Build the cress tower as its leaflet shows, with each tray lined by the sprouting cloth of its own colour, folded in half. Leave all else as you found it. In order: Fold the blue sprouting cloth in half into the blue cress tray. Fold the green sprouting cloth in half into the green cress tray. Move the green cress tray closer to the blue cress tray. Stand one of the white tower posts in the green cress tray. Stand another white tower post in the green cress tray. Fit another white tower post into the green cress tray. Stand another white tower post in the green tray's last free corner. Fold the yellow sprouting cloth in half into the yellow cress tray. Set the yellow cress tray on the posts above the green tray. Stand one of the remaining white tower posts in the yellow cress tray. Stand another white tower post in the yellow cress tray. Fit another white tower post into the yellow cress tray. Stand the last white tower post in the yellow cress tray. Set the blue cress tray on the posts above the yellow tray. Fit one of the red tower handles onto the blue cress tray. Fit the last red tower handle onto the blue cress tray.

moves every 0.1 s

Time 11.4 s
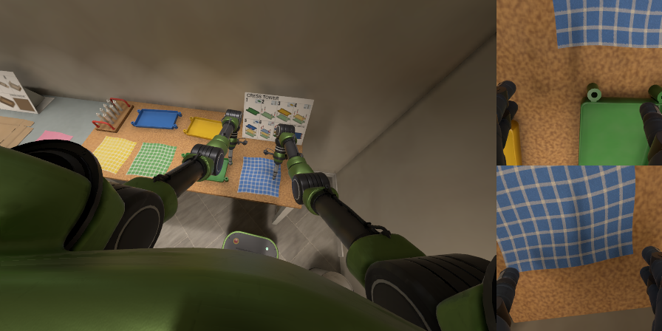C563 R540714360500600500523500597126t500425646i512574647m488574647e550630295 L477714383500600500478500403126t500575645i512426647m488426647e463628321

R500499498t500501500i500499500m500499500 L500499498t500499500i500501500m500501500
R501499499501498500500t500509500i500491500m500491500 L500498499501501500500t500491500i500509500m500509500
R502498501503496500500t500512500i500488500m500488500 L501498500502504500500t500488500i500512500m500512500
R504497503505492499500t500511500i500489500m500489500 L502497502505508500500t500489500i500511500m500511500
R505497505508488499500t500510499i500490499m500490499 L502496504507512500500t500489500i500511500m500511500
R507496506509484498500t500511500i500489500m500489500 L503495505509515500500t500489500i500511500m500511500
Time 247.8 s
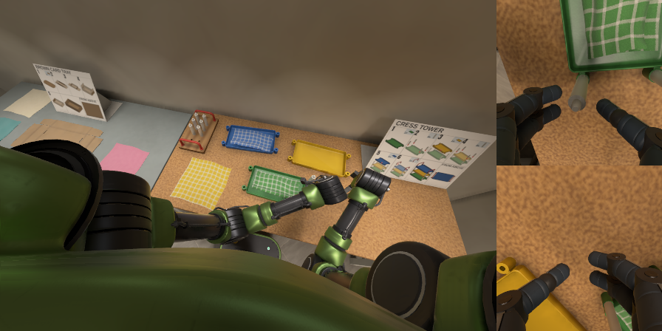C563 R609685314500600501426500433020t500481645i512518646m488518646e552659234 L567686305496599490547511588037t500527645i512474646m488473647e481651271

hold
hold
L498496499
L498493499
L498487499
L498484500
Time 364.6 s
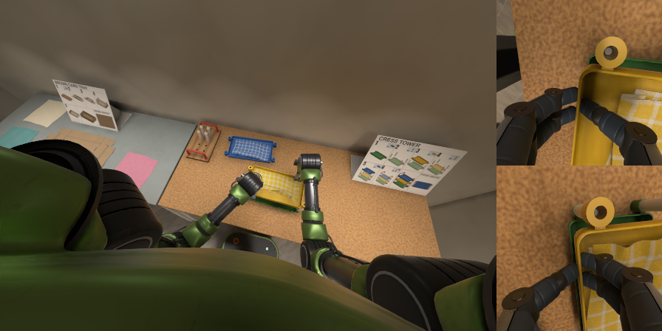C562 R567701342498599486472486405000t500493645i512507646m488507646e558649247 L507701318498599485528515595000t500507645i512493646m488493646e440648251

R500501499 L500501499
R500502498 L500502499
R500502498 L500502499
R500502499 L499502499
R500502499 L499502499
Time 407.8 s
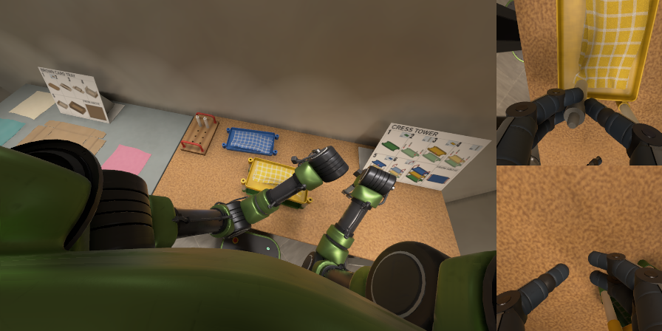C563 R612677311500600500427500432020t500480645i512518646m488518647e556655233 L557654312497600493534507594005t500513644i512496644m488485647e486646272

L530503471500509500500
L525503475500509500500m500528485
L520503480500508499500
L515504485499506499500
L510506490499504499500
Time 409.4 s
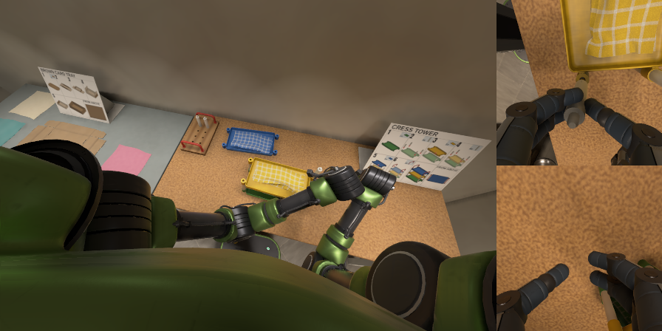C563 R612677311500600500427500432020t500480645i512518646m488518647e557655233 L569661301497600493545508589005t500513644i512496645m488485647e490645268

L498500500
L498501500
L497502501499500500500
L497503501
L497504501498500500500
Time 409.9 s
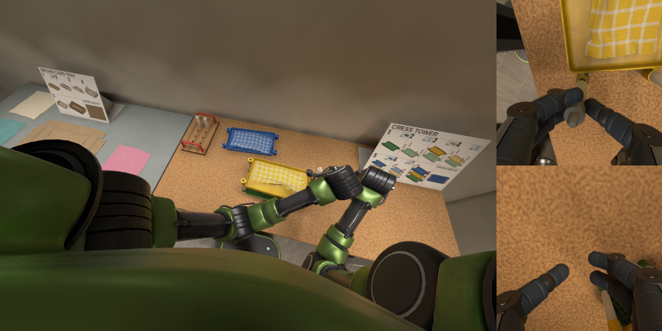C563 R612677311500600500427500432020t500480645i512518646m488518647e556655233 L569662302496600492545509589005t500513644i512496645m488486647e490645268

L498504501
L498503500
L498502500
L498502499
L499503499
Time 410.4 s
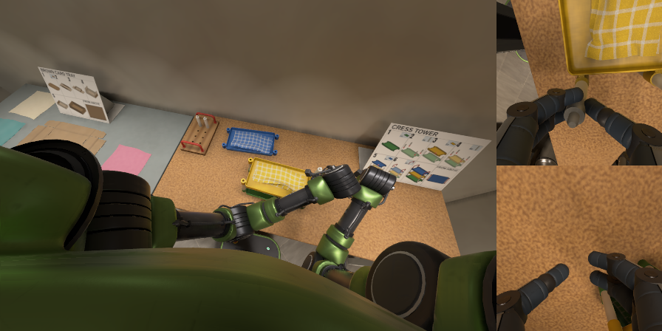C563 R612677311500600500427500432020t500480645i512518646m488518647e556655232 L568663302496600491545510589005t500513644i512496645m488486647e489645268

L499503499
L499503499
L499503499
L499504499
L499504499
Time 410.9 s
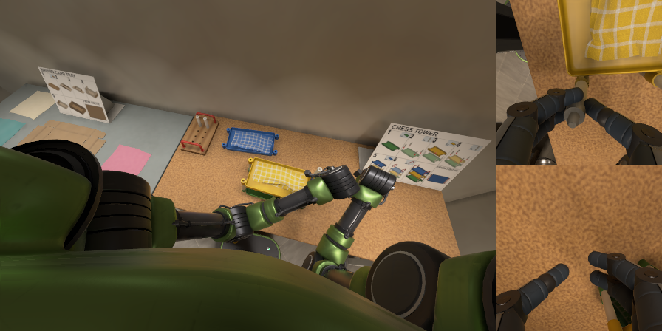C563 R612677311500600500427500432020t500480645i512518646m488518647e557655233 L569665302496600491545510589005t500513644i512496645m488486647e489645268

L498504499
L498504499
L499504500
L499504500
L499504500t500481491m500530482
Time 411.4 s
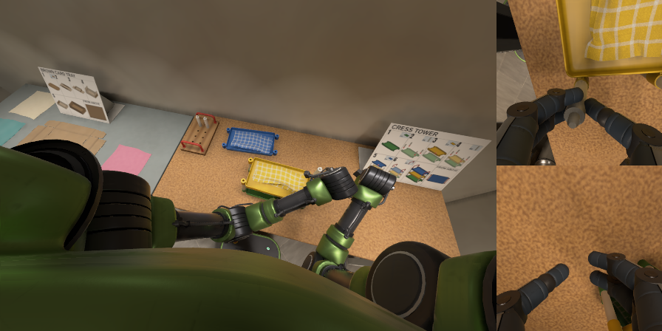C563 R612677311500600500427500432020t500480645i512518646m488518647e557655233 L569667302497600491545510589005t500513644i512496645m488486647e488646268

L498504499t500478489i500503499m500532480
Lt500475487i500505498m500534479
Lt500474486i500506498m500535478
Li500505498
hold
hold
L498501499
L498499499
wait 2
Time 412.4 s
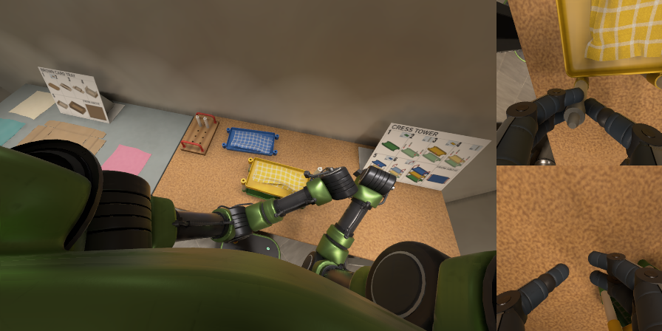C563 R612677311500600500427500432020t500480645i512518646m488518647e557655233 L569667302496600491545510589005t500513644i512496644m488486646e488646268

Lt500476488i500503499m500534479
Lt500482492i500498502m500530483
Lt500483493i500497502m500529484
Lt500483492
Lt500491496i500499500m500516493
Lt500499500i500500499m500501500
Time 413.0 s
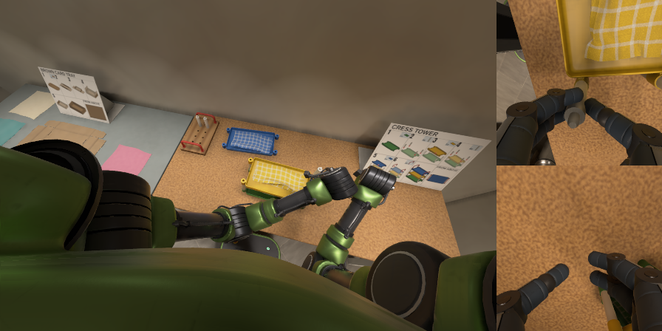C563 R612677311500600500427500432020t500480645i512518646m488518647e557655233 L569667302496600491545510589006t500513644i512496645m488485647e488646268

Lt500501500i500499500m500499500
Lt500502500i500497501m500498500
Lt500504500i500495501m500498499
Lt500509500i500484501m500494499
Lt500513500i500476501m500489499
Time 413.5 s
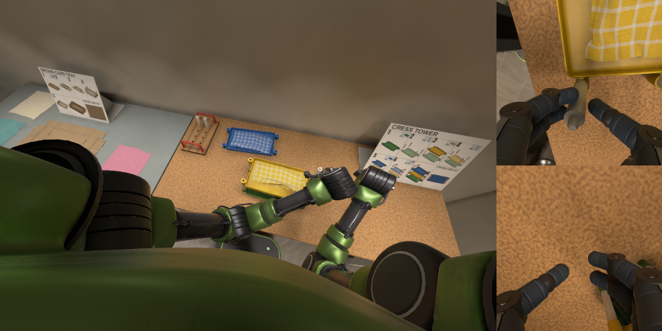C563 R612677311500600500427500432020t500480645i512518646m488518647e557655233 L569667302496600491545510589019t500520644i512488645m488479646e488646268

Lt500509501i500481502m500492500
Lt500505501i500490501
hold
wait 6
L499496499
L499491499
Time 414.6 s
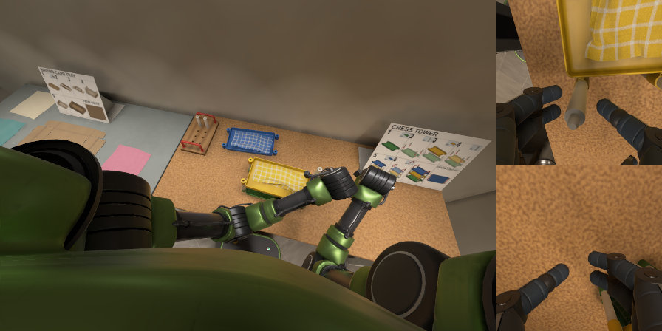C563 R612677311500600500427500432020t500480645i512518646m488518647e557655233 L569666302496600491545510589037t500527645i512474646m488473646e488646268

L499486499
L499484500
L498486500
L498491500
L498495499
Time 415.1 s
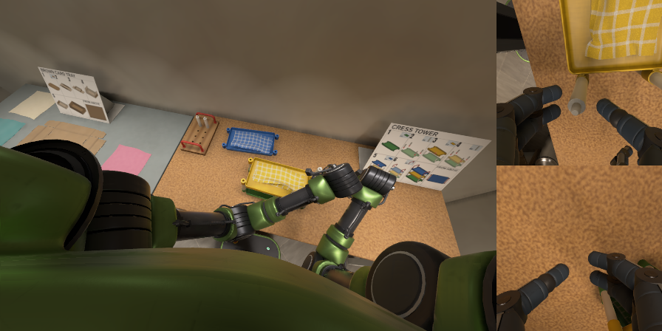C563 R612677311500600500427500432020t500480645i512518646m488518647e556655233 L569662302497600491545510589037t500527645i512474646m488473646e490645268

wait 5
R498499500
hold
hold
hold
R498499499 L499497499
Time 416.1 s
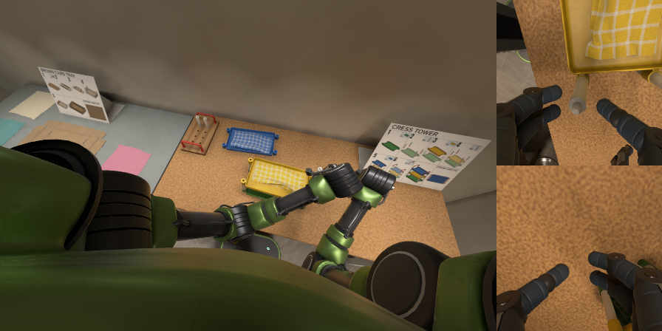C563 R612677311500600500427500432020t500480645i512518646m488518647e557655233 L568661302496600491545510589037t500527645i512474646m488473646e490645268

L499493499
L499487500
L498483500
L498482501
L497485501500499500500
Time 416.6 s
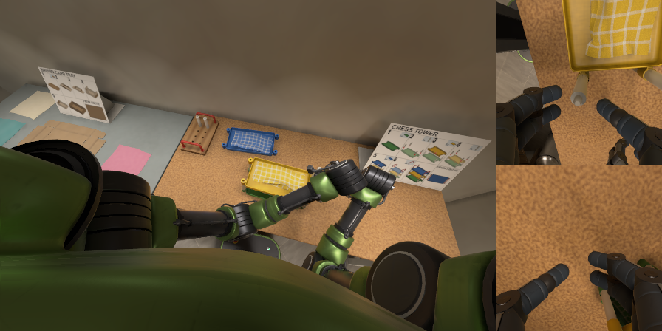C563 R612677311500600500427500432020t500480645i512518646m488518647e556655232 L568656302496600491545510589037t500527645i512474646m488473646e492644269

L494490504500496500500
L491495508500493500500
L485498514500491500500
L480500520500491500500
L474500527501491500500
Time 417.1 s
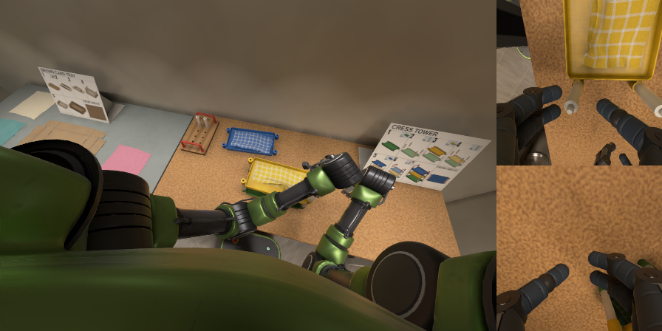C563 R612677311500600500427500432020t500480645i512518646m488518647e556655233 L564654307497600490536510593037t500527645i512474646m488473646e491644271

L470500532501491500500
L466500537501490500500
L462501541501490500500
L459502545501490501500
L456502547501490501500
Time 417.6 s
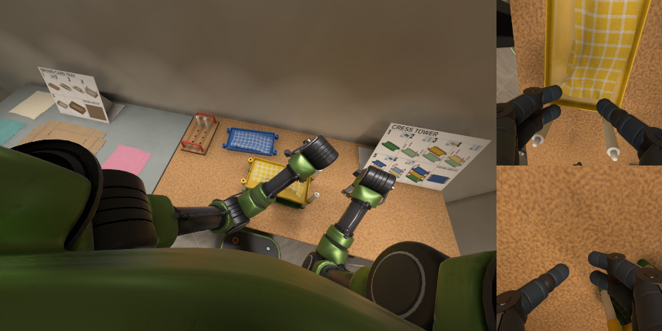C563 R612677311500600500427500432020t500480645i512518646m488518647e556655232 L550655323499600491523509597037t500527645i512474646m488473646e485646275

R499498501 L455502549501490501500
R499497502 L453502550501491500500
R500495504 L453502551501491500500
R500493505500499500500 L453502552501491500500
R501491507 L454502551501490500500
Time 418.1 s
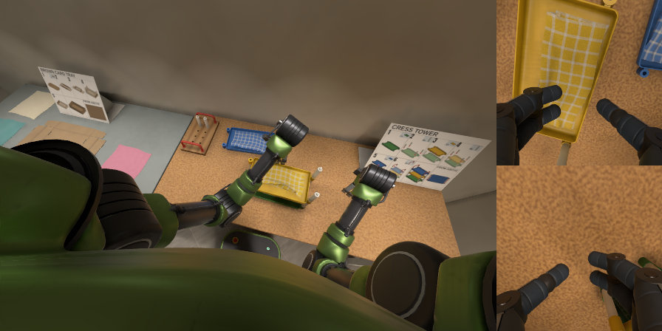C563 R614676313500600500427500432020t500480645i512518646m488518647e559655235 L533656345500600491511509599037t500527645i512474646m488473646e480647282

R501490509 L455503549501490501500
R501489511500499500500 L457503546501490501500
R501488512 L459503544501490501500
R502487512500498500500 L461504542501490500500
R502487512 L462505541501490500500
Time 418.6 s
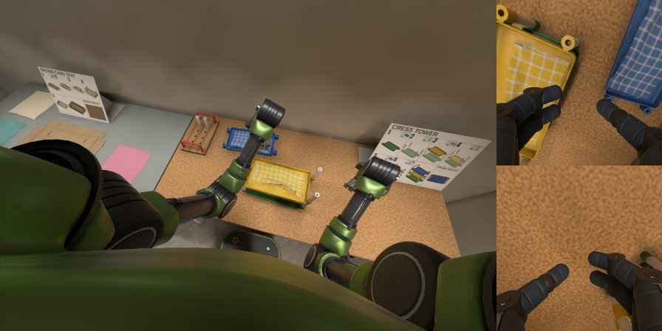C563 R615671318500600500428500431020t500480645i512518646m488518647e562655240 L517658363500600492497508600037t500527645i512474646m488473646e475646289

R502487512 L463506540501491500500
R502488512500499500500 L463507539500491500500
R502488512 L464509539501491500500
R502488512500498500500 L463511539500490500500
R501487512 L464512539501490500500
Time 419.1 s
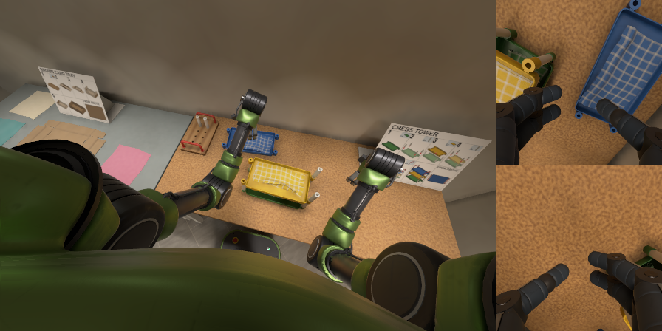C563 R616667323500600500429499430020t500480645i512518646m488518647e566654246 L503661378501600492485508599037t500527645i512474646m488473646e471644296

R501487512501498500500 L464513539501490500500
R501487513 L464514539501491500500
R502487512 L463515539501491500500
R502487512500499500500 L463516539500490500500
R502487512500498500500 L463518539500490500500
